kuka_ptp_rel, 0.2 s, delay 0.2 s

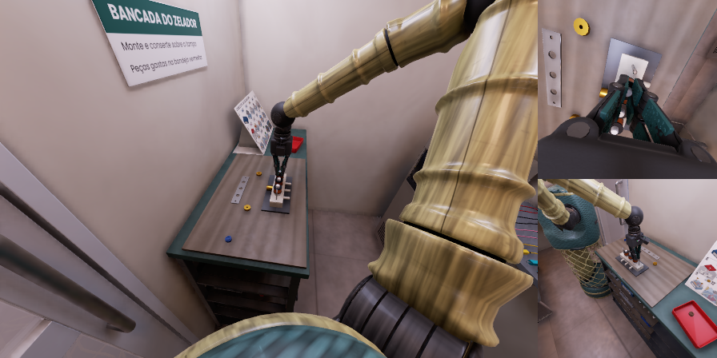R joints 163 39 0 116 -49 -53 64, 612 -439 108, 1 0 -100, -68 -73 -1, 9. Torso joints 563. Head -34 38. Camera 121 -48 544, 65 -44 -61, -56 -83 0

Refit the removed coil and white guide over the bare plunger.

PTP_REL {A1 0.43, A2 0.31, A3 0.38, A4 -0.09, A5 -0.10, A6 -0.80, A7 0.19}
GRIP(0.2)
SET_torso({t1 1.0})
